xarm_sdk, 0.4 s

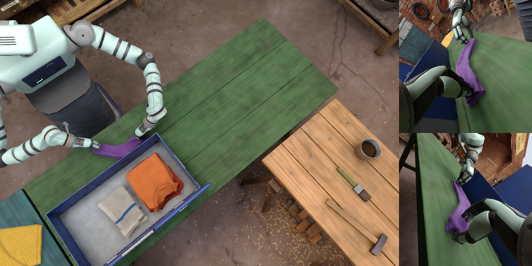R 474 -39 31, 19 17 -97, 72 64 26, 38, tips 12 13 105, 18 64 106, 3 64 106. L 572 172 25, 1 -7 -100, -6 100 -7, 0, tips 11 -39 104, 18 -40 105, 4 -38 105. Base. Camera 1084 82 1470, -23 21 -95, 63 77 2
right.set_servo_cartesian([473.8, -39.0, 30.9, 165.1, 0.0, 131.7])
right.set_gripper_position(398)
right.move_thumb(12.5, 13.5, 104.8)
right.move_index(17.8, 63.8, 105.5)
right.move_middle(3.2, 63.8, 105.6)
left.set_servo_cartesian([571.8, 172.3, 25.4, -176.0, 0.2, -176.5])
left.set_gripper_position(0)
left.move_thumb(11.2, -39.4, 104.4)
left.move_index(18.3, -39.9, 104.8)
left.move_middle(3.6, -37.8, 105.1)
base.move(0.0, 0.0, 0.0)

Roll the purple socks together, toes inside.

right.set_servo_cartesian([477.5, -33.8, 19.9, 170.7, 0.0, 131.7])
right.set_gripper_position(367)
right.move_thumb(12.5, 15.5, 104.8)
right.move_index(17.8, 63.1, 104.5)
right.move_middle(3.3, 63.2, 104.5)
left.set_servo_cartesian([571.6, 172.5, 25.4, -176.0, 0.2, -176.5])
left.move_thumb(15.4, -61.3, 93.6)
left.move_index(15.8, -25.8, 97.3)
left.move_middle(4.1, -29.9, 100.5)
base.move(0.0, 0.1, 0.0)
